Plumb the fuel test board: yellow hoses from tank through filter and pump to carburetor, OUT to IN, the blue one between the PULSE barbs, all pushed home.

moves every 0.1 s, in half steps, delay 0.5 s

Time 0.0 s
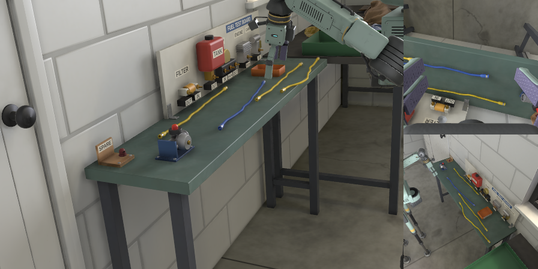C519 R547588623489596524464519409120e611573554

hold
B500499495
B501496481
B501493463
B501490449
B501489441
B501489441
B501490450
B501493464
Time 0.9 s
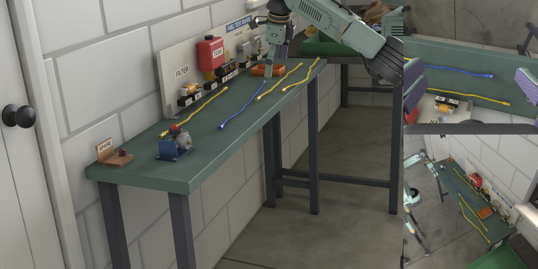C519 R548588631490596525459519411120e609573559

B501496481
hold
hold
hold
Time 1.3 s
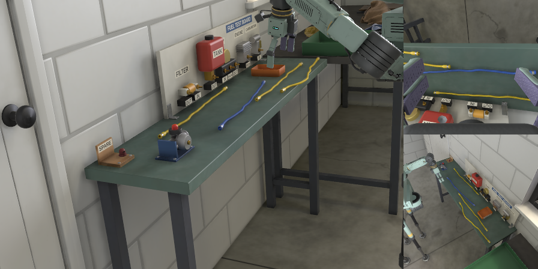C519 R556588655494596526446519418120e605573573

hold
hold
hold
R499500502500498500500
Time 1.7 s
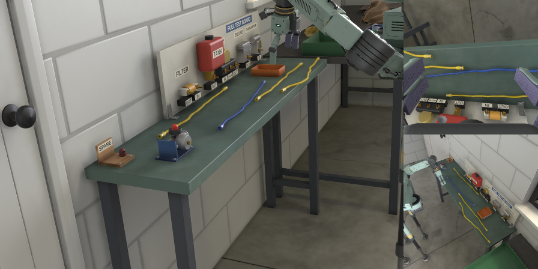C519 R559588663495596526442519421120e604573580

R499500506500496500500
R498500511499492497500e489500507
R498500515499486497500e482502510
R495500520499482497500e478502513
R495502525500480496500e476500516
R494502529500476496500e472502520
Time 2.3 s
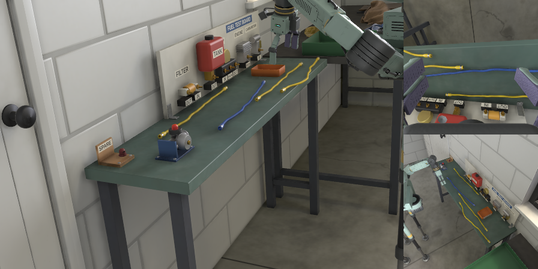C519 R559588663495596526443519420120e604573580

R496500535500472496500e470500524
R497500540500468496500e468498527
R495500544500464496500e464500530
R496500549501460494500e461500535
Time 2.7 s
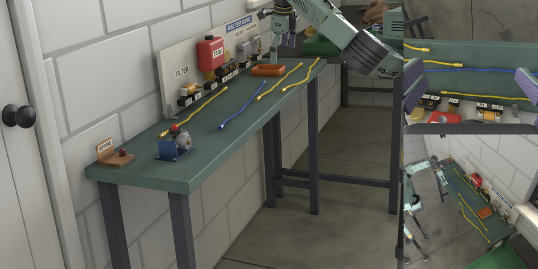C519 R558588667494597525454520413120e600573583

R499500553501458494500e459500538
R500500556503456495500e459500541
R502498559506454494500e460500544
R504498563506452494500e460500548
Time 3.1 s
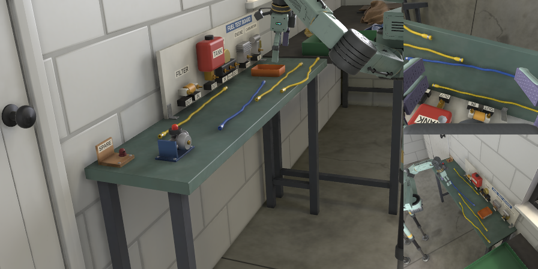C519 R557588676492597524477521405120e593573589

R506498564506452494500e459500553
R510498566509450493500e461502554
R512498570510448494500e462504556
R515496569511448493500e465502558
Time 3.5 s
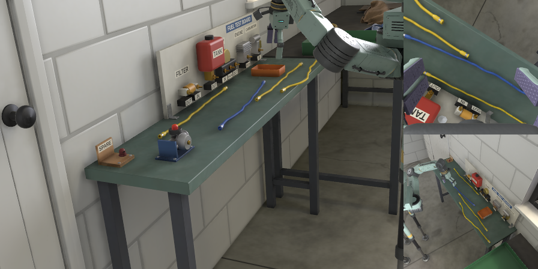C519 R557588688489597523510524403120e584573597

R518496567511450493500e468502558
R522496569513448494500e470500562
R525496568514448492500e473502561
R527494565517452491500e478502561
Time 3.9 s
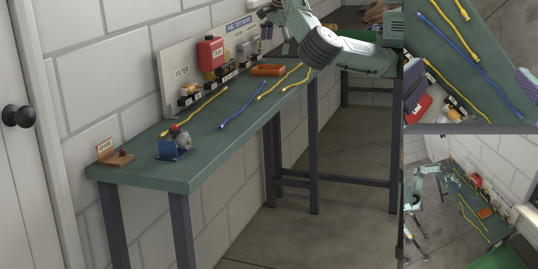C519 R558587702485596523546527415120e575573610

R528494563517452491500e480502560
R530496560517454491500e483502560
R531494558515456490500e486500559
R532494556515460490500e488500556
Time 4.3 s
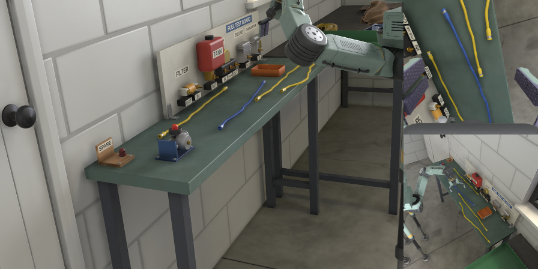C519 R563587717481595525575530441120e569572623

R531496549514464492500e491500550
R531496546514464492500e492502549
R529496541515468490500e495502544
R527494537514472492500e496502537
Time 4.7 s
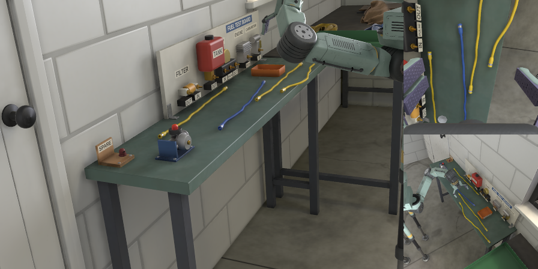C519 R569585730478593528592530474120e565572636

R525494531511476493500e497502536
R523496528511478493500e498504531
R519498523509482493500e499502525
R513498517508488495500e500500519
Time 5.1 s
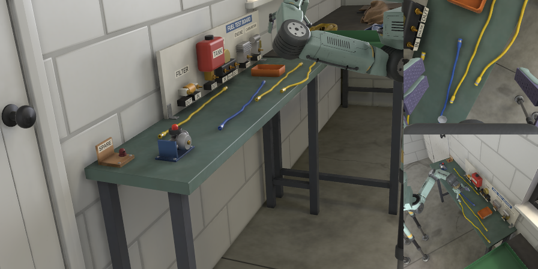C519 R576584740476592532597525502120e563572646

R511498513505492496500e500500512
R508498507504494498500e500500507
R503500502
R500500500
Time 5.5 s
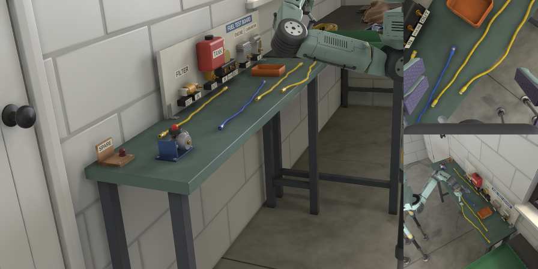C519 R580584746475590535596519520120e563573653

hold
hold
R484516500494508499460e501496487
R463532499489516496460e499500474
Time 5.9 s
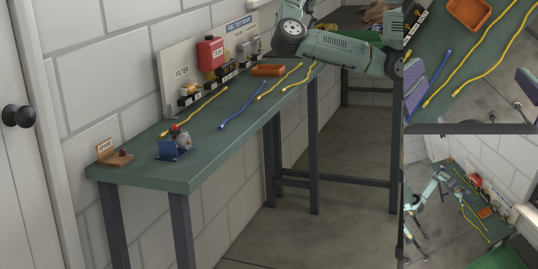C519 R582583748475590536595517525120e563572655

R439550496485524494460e498508468
R426564495482532491460e496518472
R417572495481538489460e490536485
R414574496482538487460
R414574496484538488460
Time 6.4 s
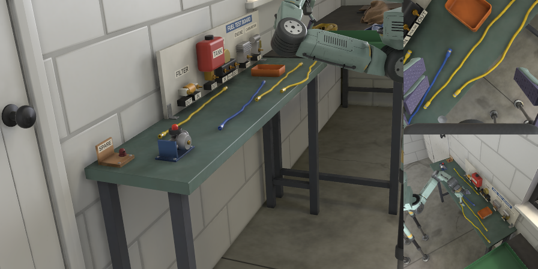C519 R578586748478592534597517519113e563572653

R425566497486536489460e494528515
R444550497488528493463e500500507
R460532497493518496500e500496507
R479516499
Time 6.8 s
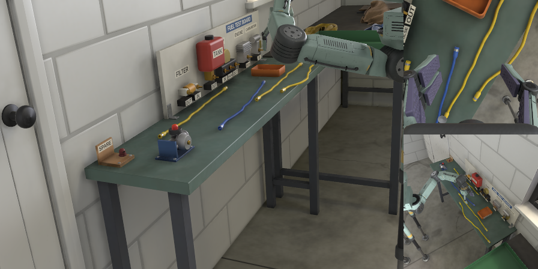C519 R561601747494597525599509491078e561580650

R493506500500502500500
hold
hold
R505514503500498500500
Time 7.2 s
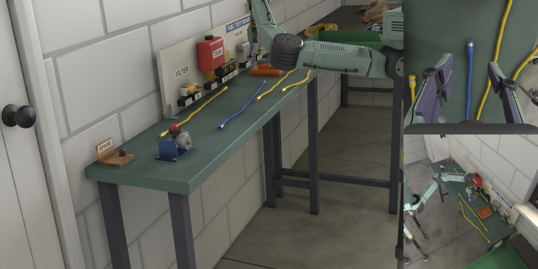C519 R548613746505599516595500470042e560583652

R509532508500496500500
R512550512500494500500
R513556513502494501500e497524498
R511554509e498518496
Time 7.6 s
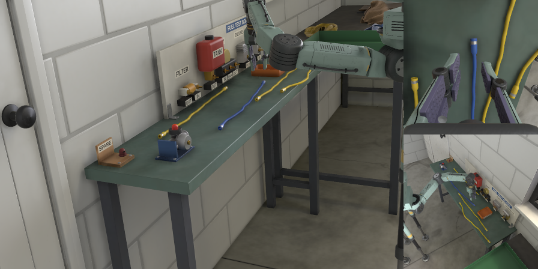C519 R547613746505599516595500469032e560583653

R507540504500498500500e498520496
R502530501e497520501
R502526501e498516499
R500516500e499508497
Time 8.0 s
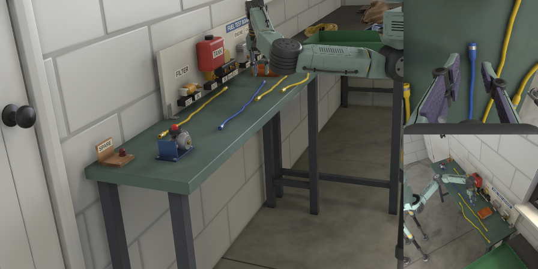C519 R550623748505598517596500472032e559588652

Re500500496
hold
R500506500500500500468
hold
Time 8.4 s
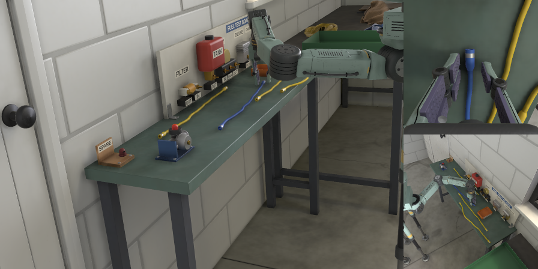C519 R550630749504598517596500473032e559592652

hold
hold
hold
hold
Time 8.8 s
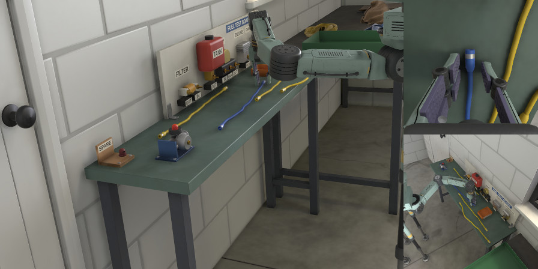C519 R550630749504598517596501473032e559591651

hold
hold
R502502501
R503488499
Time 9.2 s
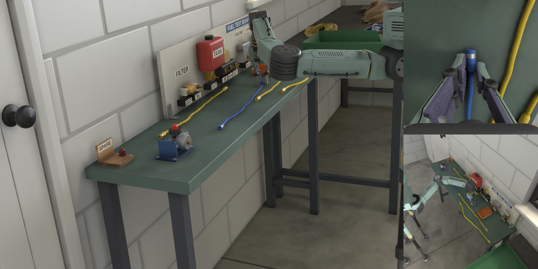C519 R550630749503598517596501473013e559591651

R501470498
R499448497
R499440495
R499450495
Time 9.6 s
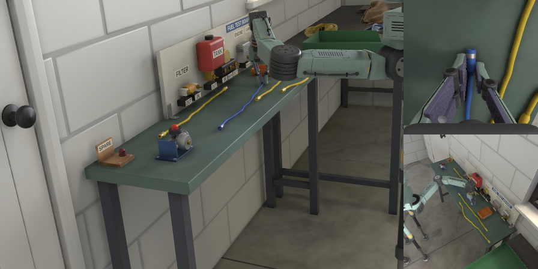C519 R550630749503598517596501473012e559591651

R499462497
R500480500
Re502488501
hold
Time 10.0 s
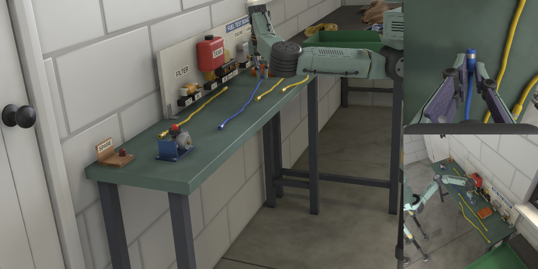C519 R550621748504598517596501473012e559588652

hold
R515496490498488499500
R532492482497476498500
R552486471496464500500
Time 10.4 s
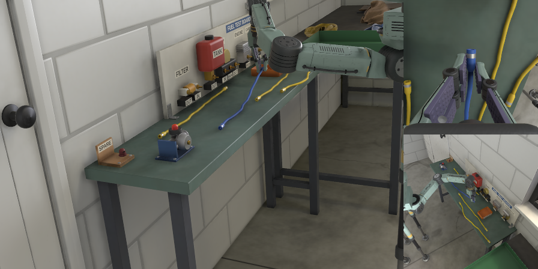C519 R550616748504598517596501473012e560585653

R565482464494454499500e508470467
R574480458494446499500e512460465
R579478456495442497500e515456467
R578478458497444498500
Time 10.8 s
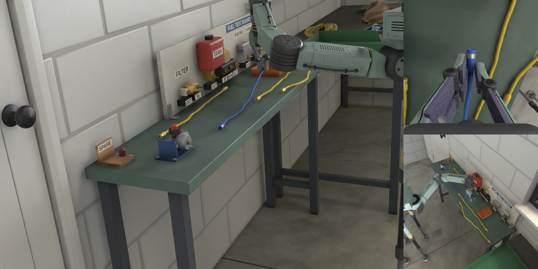C519 R553615746503599516598500482012e560583651

R578478458497444498500
R578478458498442499500
R575478461497442501500e527442479
R563480465497442501500e525444485
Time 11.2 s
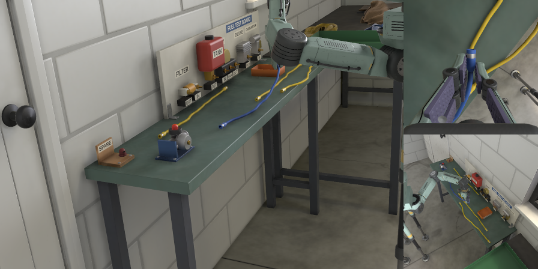C519 R569611738497599513598500519012e563576643

R541482478500444500500e511476502
R495486504502446501500e501492514
R449494530502454501500e502488524
R415498549503468502500e499492530
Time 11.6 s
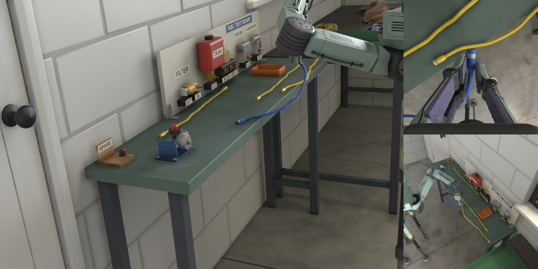C519 R585607729492599510581501558012e567565638

R398504558502486504500e492506537
R389508562502494504500e488514544
R386510563e487518548
R386512563502498504500e489520554
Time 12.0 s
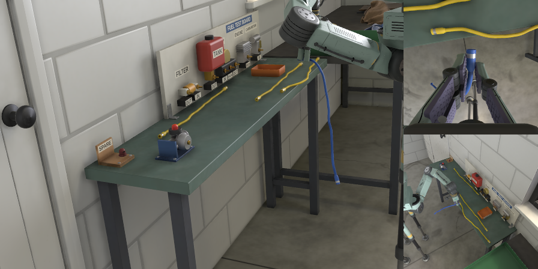C519 R585604729487599506553501585012e569561640

R393518559502498504500e492522553
R409528551e491524546
R424536541502500504500e492526537
R441538532502500504500
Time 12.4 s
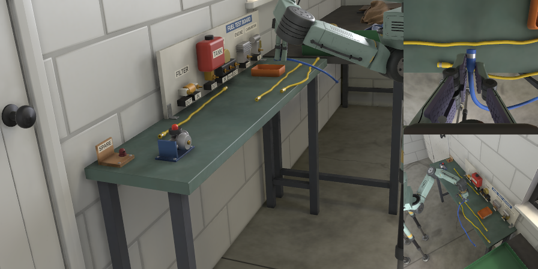C519 R563605741486599506546501589012e567563649

R458532524
R476518513
hold
hold
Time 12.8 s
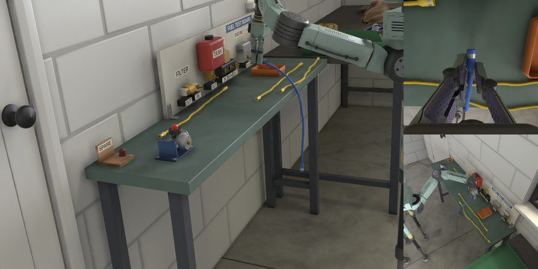C519 R543611752485599507544501590012e565568660

hold
hold
hold
hold
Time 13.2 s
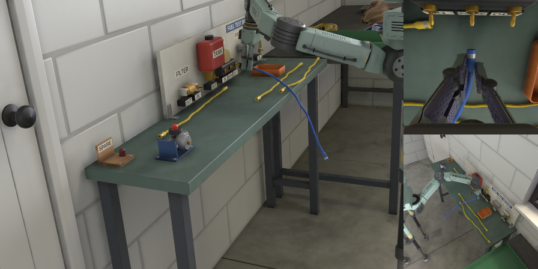C519 R537615755484598507544501590012e564571663

hold
hold
hold
hold
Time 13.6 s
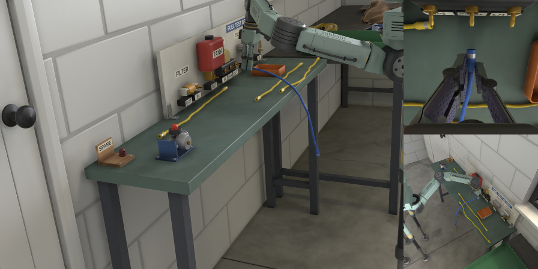C519 R537615755484598507545501590012e564571663

hold
hold
hold
hold
